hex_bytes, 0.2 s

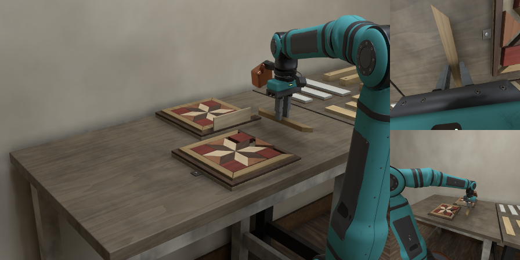R 279 545 1446, 0 100 0, -79 0 -61, 22. Base. Camera 615, 0 38 92, 100 0 0

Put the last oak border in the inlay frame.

8E9A0880B800800800FFF800800800
